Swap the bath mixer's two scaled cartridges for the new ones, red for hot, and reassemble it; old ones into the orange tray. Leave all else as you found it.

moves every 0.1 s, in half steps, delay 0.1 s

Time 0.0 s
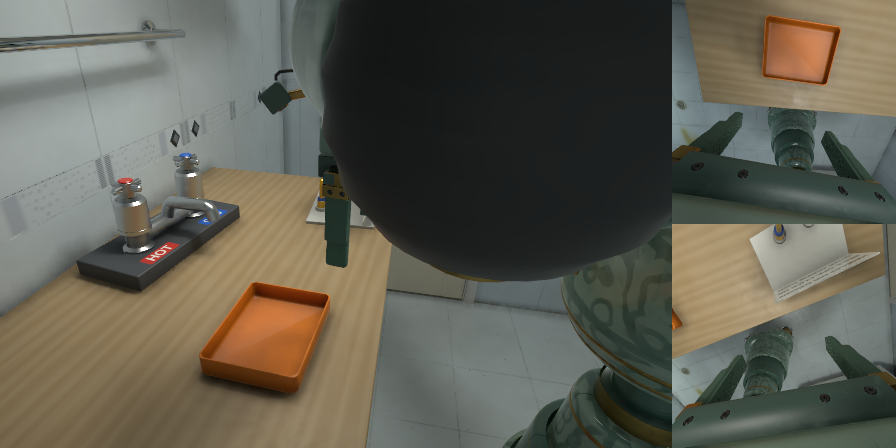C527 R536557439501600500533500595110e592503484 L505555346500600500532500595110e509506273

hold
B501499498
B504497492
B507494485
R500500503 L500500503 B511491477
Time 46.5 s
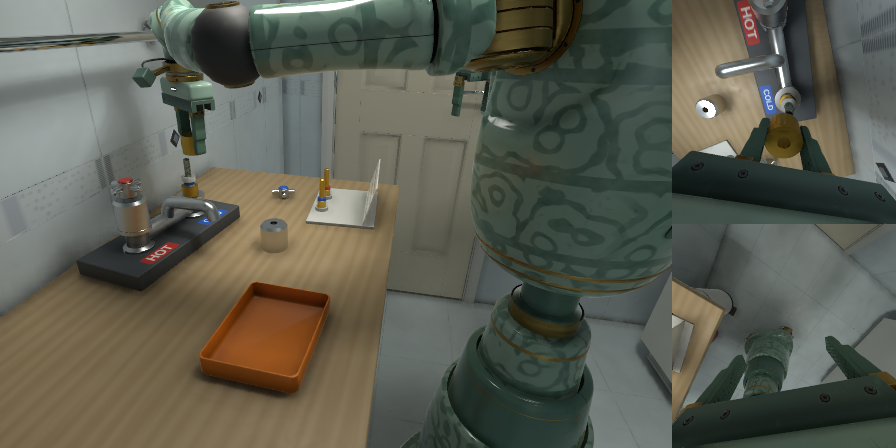C527 R588557520501600500581500558110e659503524 L433562445500600501432500573040e467511381

L567552548500540500500
L562560544501538499500
L558566540501538499500
L553572536500538500500
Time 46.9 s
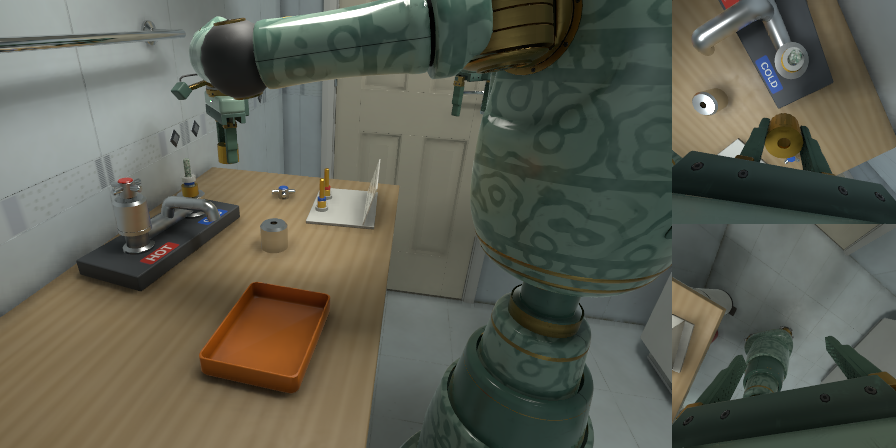C527 R588557520501600500581500558110e659503524 L447573455500600501455500589040e469518386

L544578531500538500500
L537584527500538500500
L527580518501536501500
L516574509501530501500
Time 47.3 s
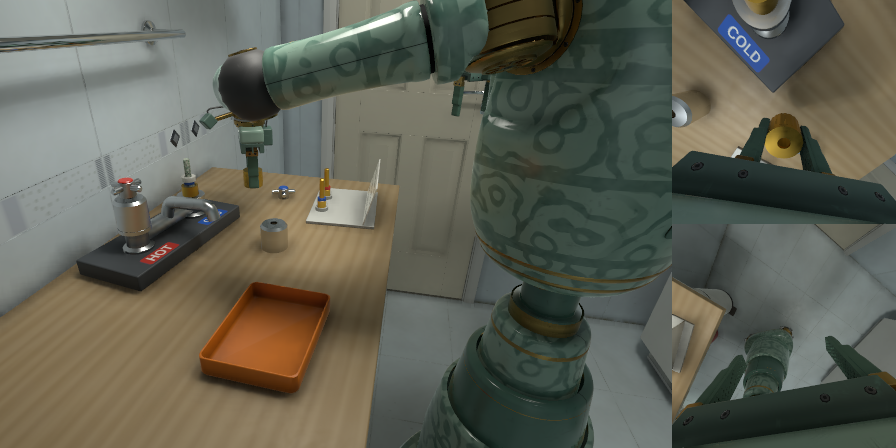C527 R588557520501600500581500558110e659503524 L455588461500600500478500598040e471525391

L507556504501518499500
L501538501
L500522500
L500512497
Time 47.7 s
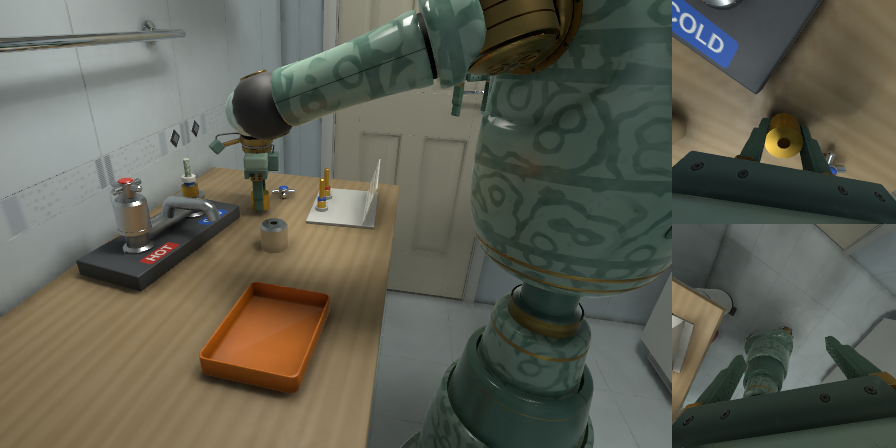C527 R588557520501600500581500558110e659503524 L457601463501600500493500600040e474531393

hold
hold
L500500500499500501520
hold
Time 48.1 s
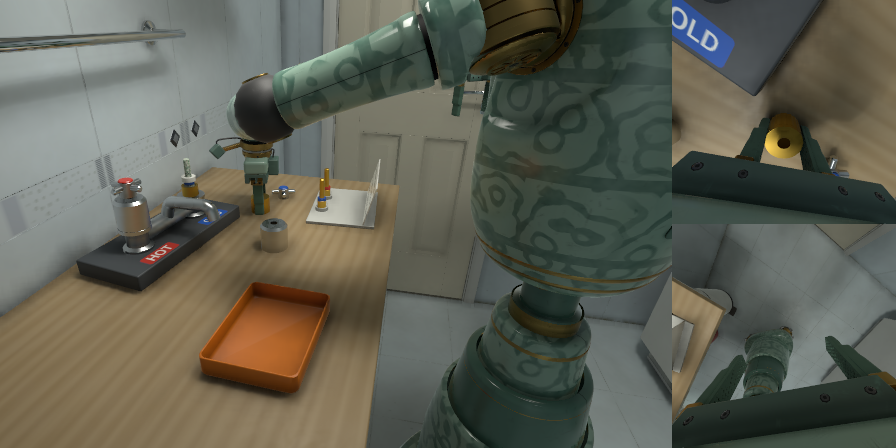C527 R588557520501600500581500558110e659503524 L457603463501600501492499600040e475532393

hold
hold
L501494499
L501484499
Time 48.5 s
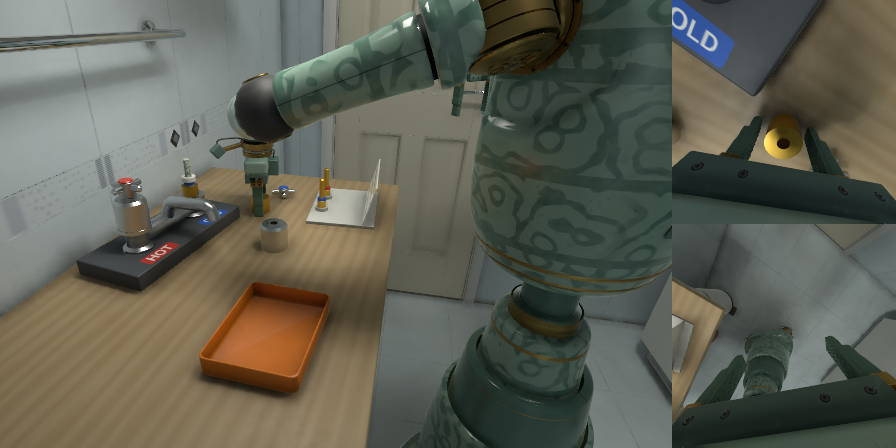C527 R588557520501600499581500558110e659503524 L457603463500600500492500600060e475532394

L500468500
L500450500
L496434496500500500485
L484420488
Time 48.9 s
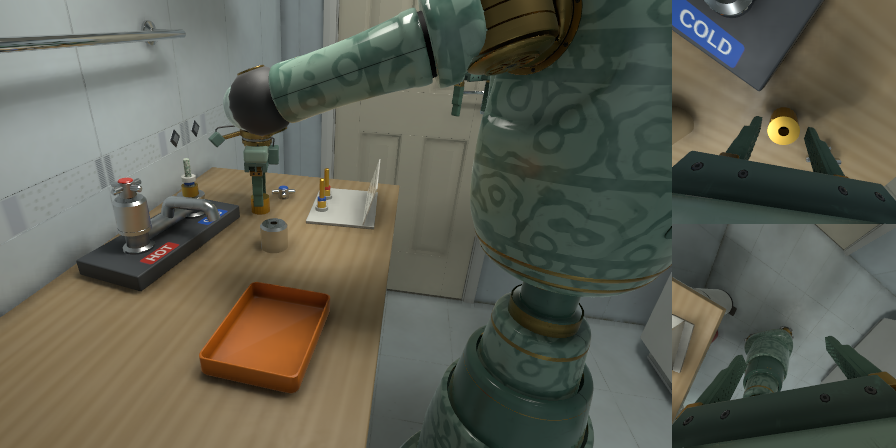C527 R588557520501600499581500558110e659503524 L457595463500600500492500600060e473529393

L472414478
L460418470
L451426462
L445434457
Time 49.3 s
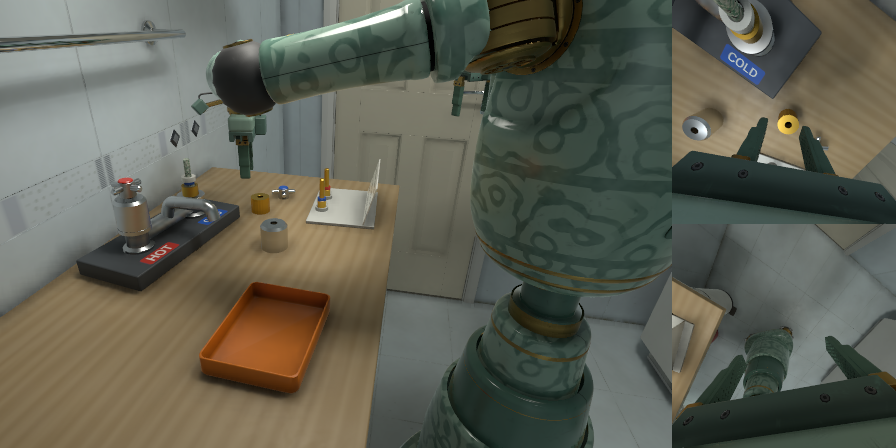C527 R588557520501600499581500558110e659503524 L449576457500600501492499600045e469519386

L439440454
L433446452500500500500
L436456452
L440466453
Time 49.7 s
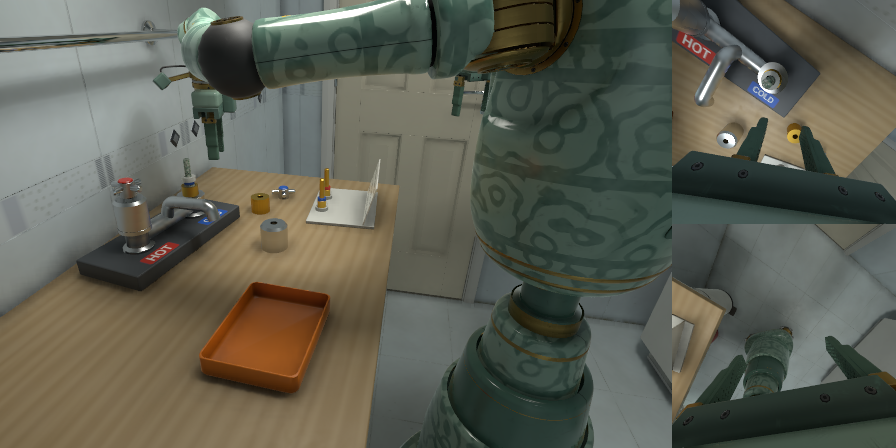C527 R588557520501600499581500558110e659503524 L437565448500600501493499600045e468515382

L449480461
L461496471
L476506482
L490508491
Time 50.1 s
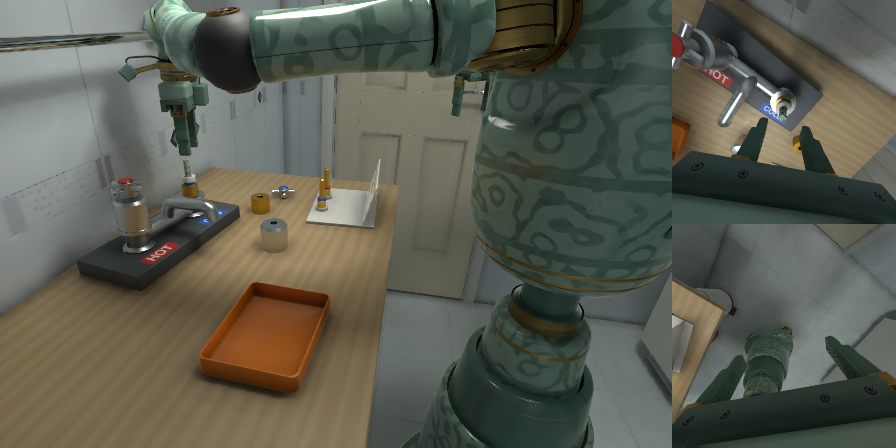C527 R588557520501600500581500558110e659503524 L427562441500600501493499600045e467513380

L497506497
hold
hold
hold
L500512500
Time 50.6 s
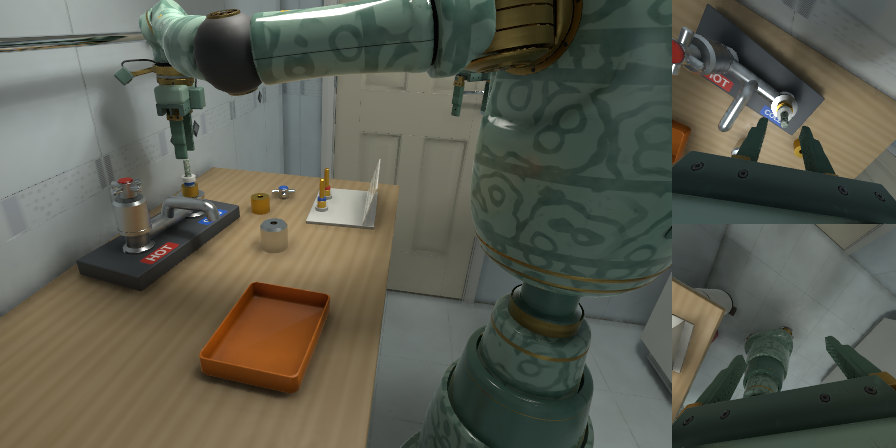C527 R588557520501600500581500558110e659503524 L427564440500600501493499600045e467513379

L500526500
L500544500
L500552500
L501546499
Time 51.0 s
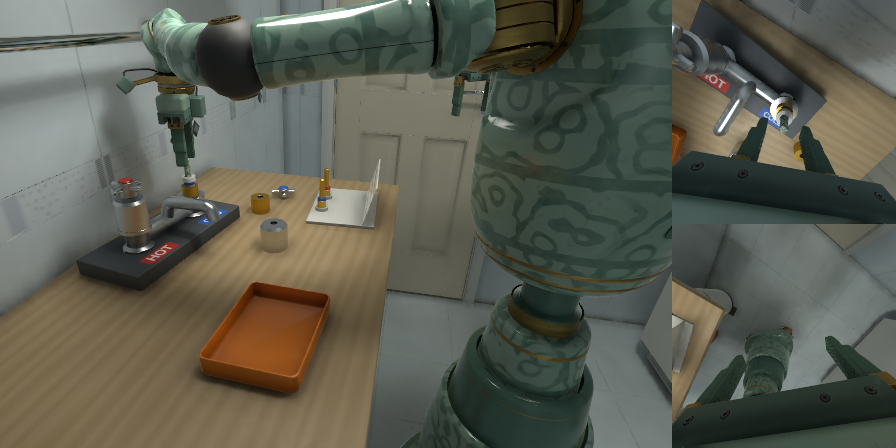C527 R588557520501600500581500558110e659503524 L426571440500600500493500600045e468517380

L501532499
L501516499
L500508500
hold
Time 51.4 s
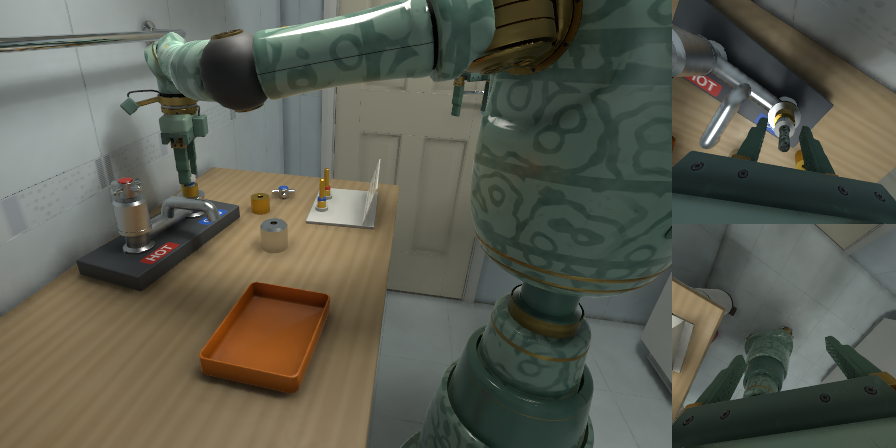C527 R588557520501600500581500558110e659503524 L427577440500600500493500600045e468518380

hold
L501498499500500500475
hold
hold
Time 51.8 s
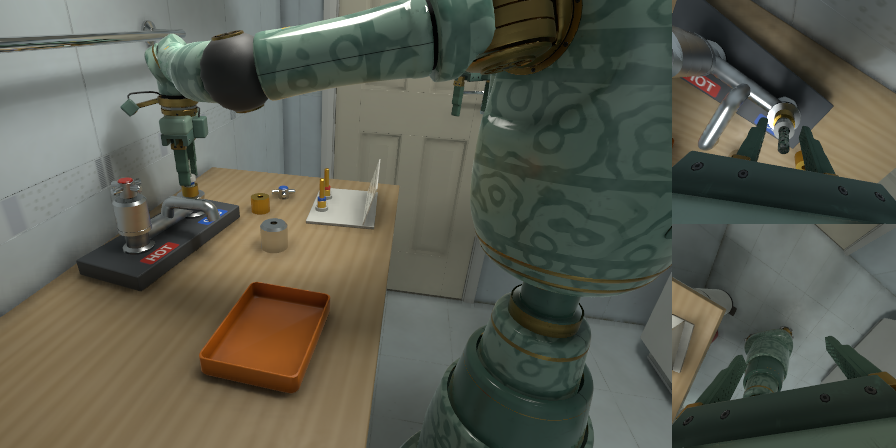C527 R588557520501600500581500558110e659503524 L426577440500600501493499600043e468519380

hold
L500498500
L500486500500500500493
L500470500500500500504
L501446499
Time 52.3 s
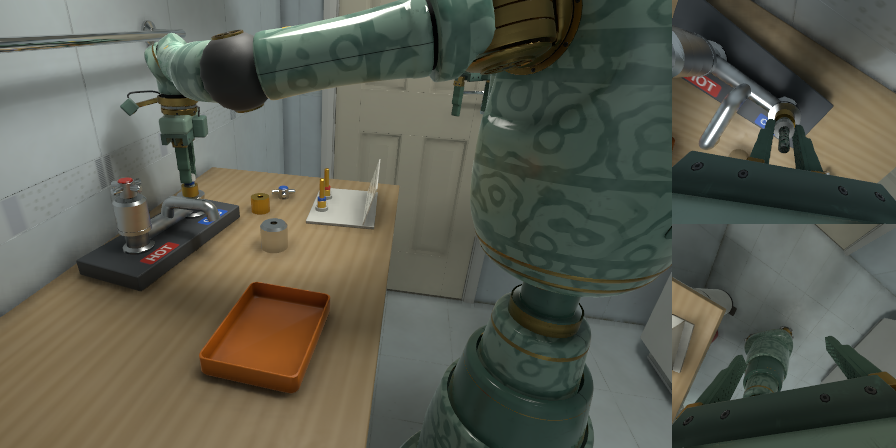C527 R588557520501600500581500558110e659503524 L426576440500600500493500600026e468518380

L507430498
L531440501500502500500
L559466499500504500500
L576504498500506500500
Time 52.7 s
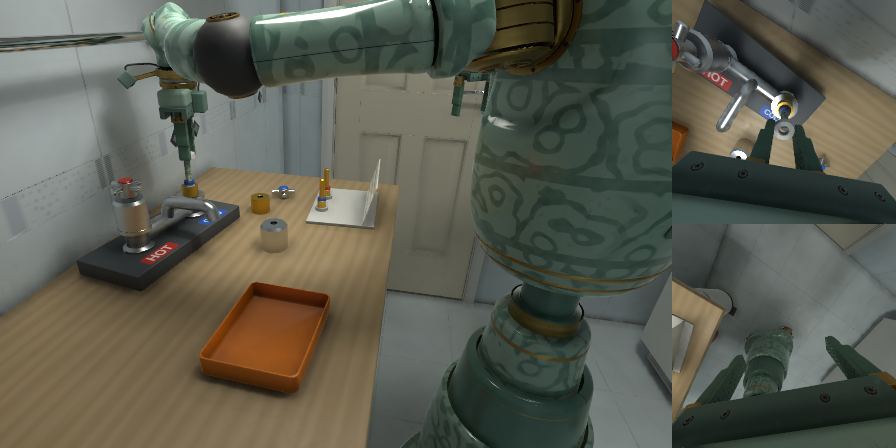C527 R588557520501600500581500558110e659503524 L429564440500600501493499600026e467514378

L582534498500506497500
L581554499500506497500
L575564500500508497500
L568572499501508499500
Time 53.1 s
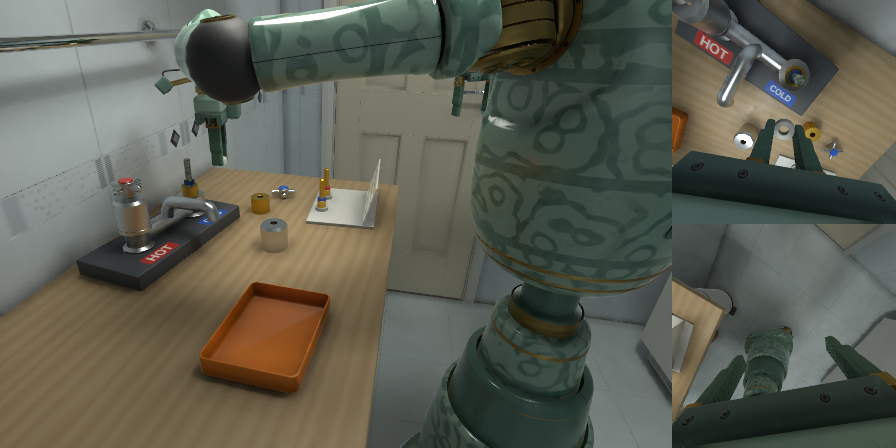C527 R588557520501600499581500558110e659503524 L445569440499600501497499600026e468515371

L562576499500508500500
L554580499500506500500
L544582499500506500500
L530578500501506499500
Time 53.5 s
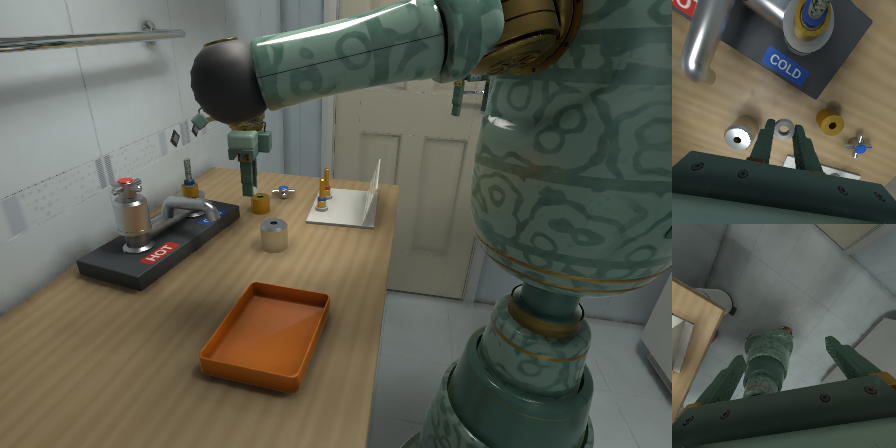C527 R588557520501600500581500558110e659503524 L458585440500600500503500600026e469521369

L517574499
L507556498500502500500
L504540498
L500522500
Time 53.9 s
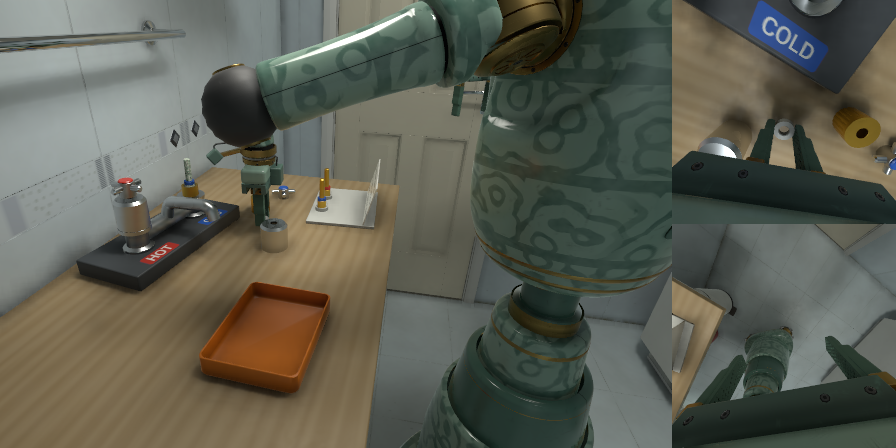C527 R588557520501600500581500558110e659503524 L462601440500600500506500600026e471528370

L500512500
hold
hold
L500502500500500500519
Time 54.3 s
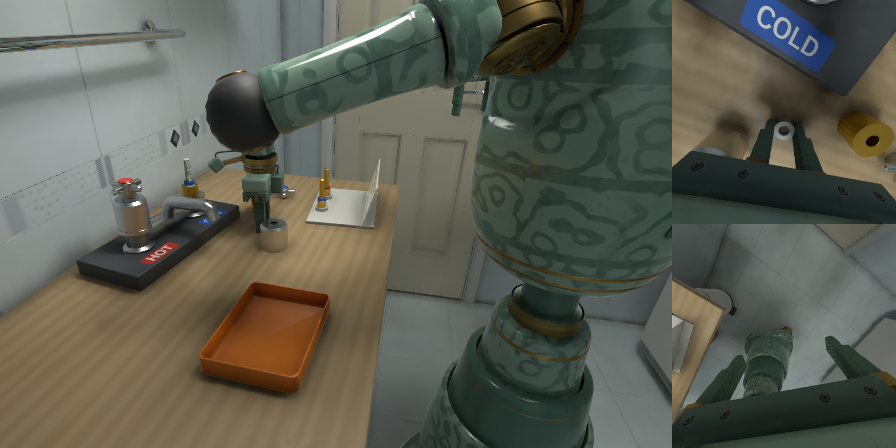C527 R588557520501600500581500558110e659503524 L462603440500600500506500600026e472529370

hold
hold
hold
L500494500
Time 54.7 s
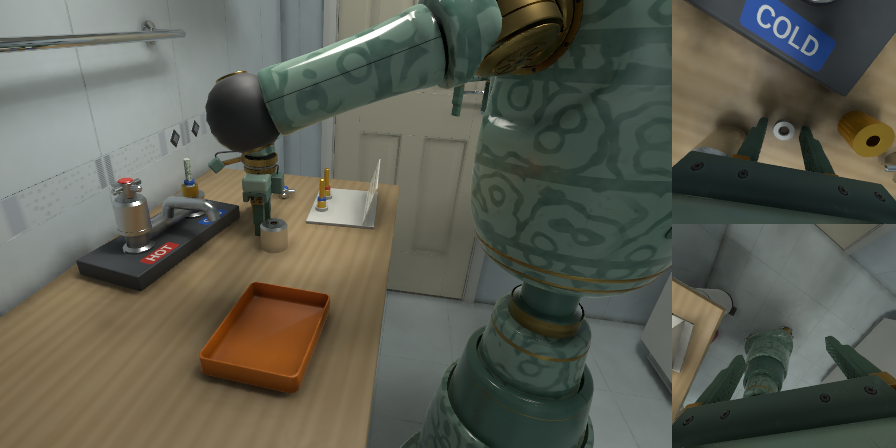C527 R588557520501600500581500558110e659503524 L462604440500600501506499600045e472529370

L500482500
L496460499500500500491
L493440499
L483424498
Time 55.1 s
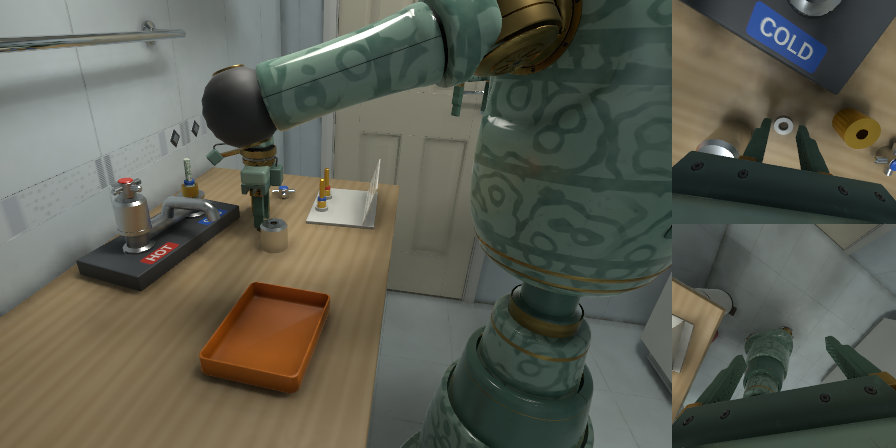C527 R588557520501600499581500558110e659503524 L462598440500600501506499600036e471527370

L466412499
L449412500
L436416500
L428426500
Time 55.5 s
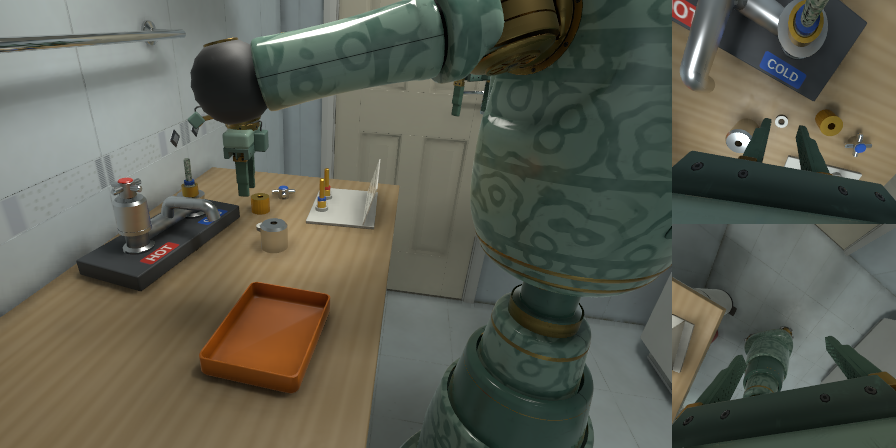C527 R588557520501600500581500558110e659503524 L453580440500600501506499600036e469520369

L421432499
L419442501
L423454499
L433468500
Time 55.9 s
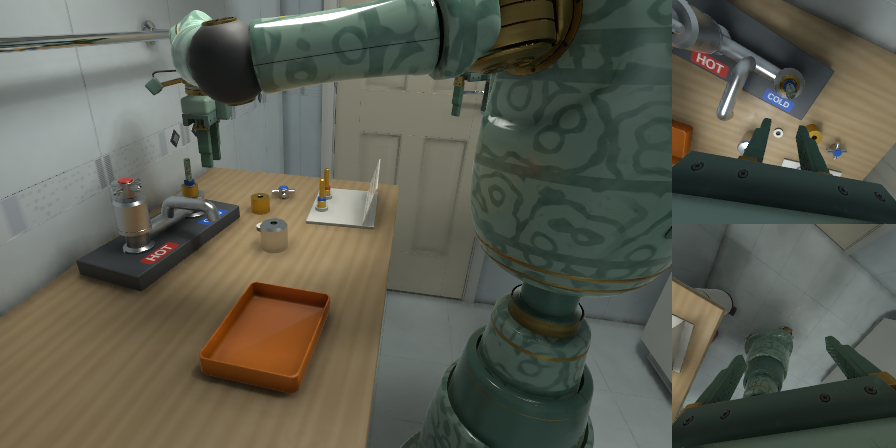C527 R588557520501600500581500558110e659503524 L435566440501600501506499600036e467514375

L449480500
L467494501
L482502500
L491504498
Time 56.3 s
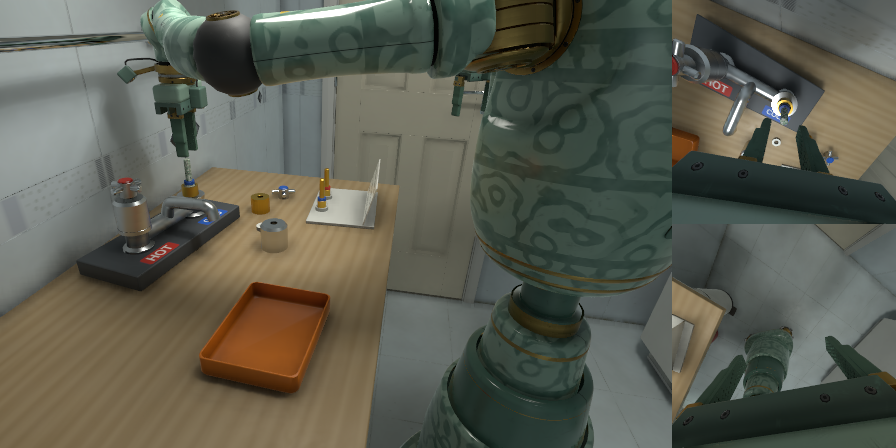C527 R588557520501600500581500558110e659503524 L427563440501600501506499600036e467513379

hold
L500502500
hold
hold
hold
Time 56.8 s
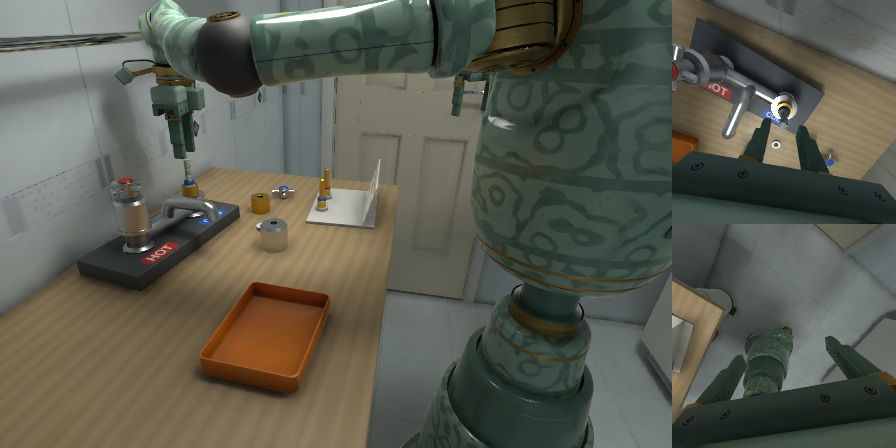C527 R588557520501600500581500558110e659503524 L426564440500600501506499600036e467514380

L501510499
L503524500
L501540501
L500548500
